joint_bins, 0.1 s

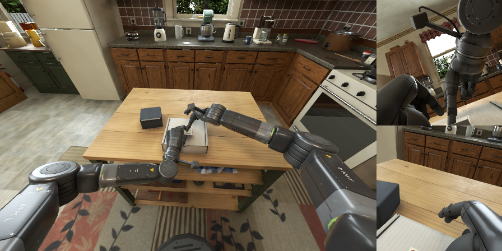R joints 72 34 -77 84 42 -41 76, 649 -80 80, 18 49 -85, 98 -9 16, 96, tips 16 -13 122, 24 106 124, 7 106 126, -10 40 66, -22 39 60. L joints 68 20 -101 99 -40 -69 121, 557 -58 89, 76 -39 -52, -57 -1 -82, 11, tips 14 -27 124, 15 -63 125, 7 -44 68, -10 -40 62, -22 -39 56. Torso joints 253. Base. Camera 114 -12 552, 72 -10 -69, -13 -99 1

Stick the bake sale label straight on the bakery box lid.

128 128 128 128 128 128 128 255 129 128 129 128 128 128 128 128 128 128 128 128 128 128 128 127 129 128 130 128 127 127 33 128 128 128 128 128 128 128 128 128 128 128 128 129 128 129 128 128 128 128
